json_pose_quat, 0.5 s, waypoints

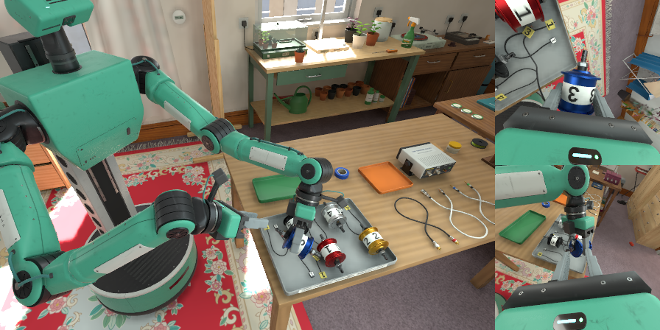R 755 -41 294, 46 71 -54, 89 -31 35, 32. L 831 39 161, 6 -51 -86, 28 -82 50, 56. Camera 960 -395 806, -42 64 -64, 84 54 -1
{"right": {"position": [0.755, -0.041, 0.294], "rotation": [0.136, -0.664, -0.573, -0.462], "gripper": 0.032}, "left": {"position": [0.831, 0.039, 0.161], "rotation": [0.265, 0.953, 0.146, -0.010], "gripper": 0.056}}

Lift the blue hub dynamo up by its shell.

{"right": {"position": [0.772, -0.023, 0.283], "rotation": [0.106, -0.663, -0.595, -0.442]}, "left": {"position": [0.837, 0.038, 0.176], "rotation": [0.297, 0.899, 0.319, -0.047], "gripper": 0.046}}
